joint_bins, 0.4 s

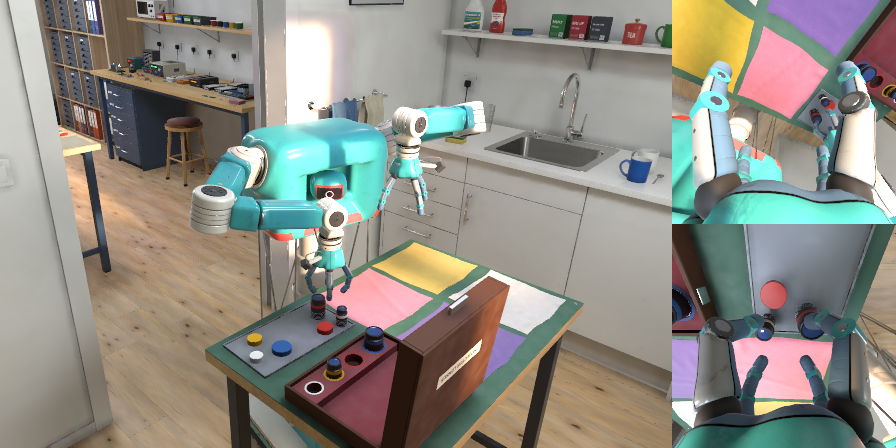R joints 78 59 -78 124 -94 81 113, 367 -195 111, 0 0 -100, -84 54 0, 61, tips 0 -37 123, 37 0 123, 0 37 123, -37 0 123. L joints 109 35 -71 94 -68 95 79, 390 26 319, 0 0 -100, 100 -9 0, 126, tips 0 73 123, 73 0 123, 0 -73 123, -73 0 123. Torso joints 437. Base. Camera 1367 -912 847, -74 54 -41, 58 81 2

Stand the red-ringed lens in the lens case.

114 128 113 150 101 118 150 123 128 128 128 128 128 128 128 128 128 128 128 128 128 128 128 128 128 128 128 255 128 128 128 128 128 128 128 128 128 128 128 128 127 128 128 128
